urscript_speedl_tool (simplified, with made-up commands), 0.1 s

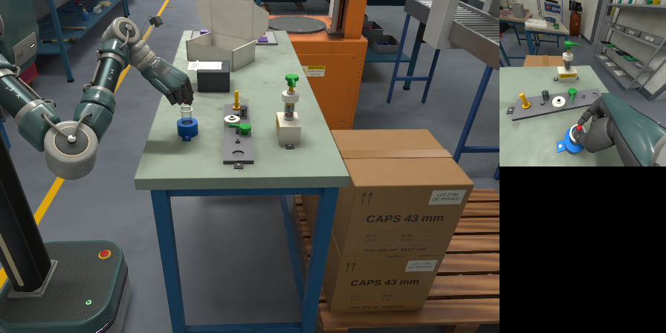R -166 450 979, 23 90 36, 83 1 -56, 3, tips 15 33 124, 16 58 126, 7 44 68, -10 41 60, -21 40 54. Base. Camera 554, 1 56 83, 100 -2 0

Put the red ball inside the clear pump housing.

speedl(in_tool([0.000, 0.000, 0.000, 0.00, 0.00, 0.00]), a=5)
rq_move(245)
set_thumb([0.000, -0.011, 0.000])
set_index([-0.001, 0.011, 0.000])
set_middle([0.000, 0.000, 0.000])
set_ring([0.000, 0.000, 0.000])
set_little([0.000, 0.000, 0.000])
set_base([0.000, 0.000, 0.00])
